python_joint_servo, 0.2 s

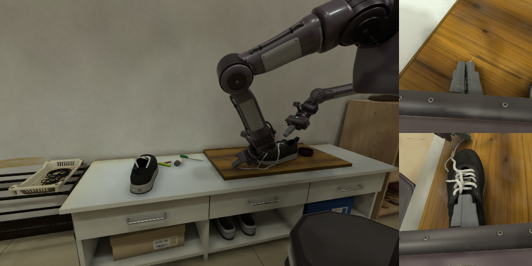R joints 61 30 -83 71 -52 25 -154, 499 7 556, -15 75 -64, 98 20 0, 0. L joints 44 57 -109 99 21 -59 -76, 450 315 435, 65 30 -70, 42 -91 0, 2. Torso joints 470. Base. Camera -331 704 808, 94 -25 -25, -25 -97 2
right.servo_j([1.065, 0.516, -1.456, 1.233, -0.912, 0.436, -2.691])
right.gripper.move(0.000)
left.servo_j([0.773, 1.000, -1.904, 1.725, 0.369, -1.024, -1.328])
left.gripper.move(0.002)
torso.move(0.470)
base.move(0.000, 0.000, 0.000)

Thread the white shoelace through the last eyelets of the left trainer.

right.servo_j([1.060, 0.527, -1.450, 1.248, -0.908, 0.428, -2.682])
left.servo_j([0.794, 1.066, -1.869, 1.821, 0.319, -1.046, -1.332])
left.gripper.move(0.005)
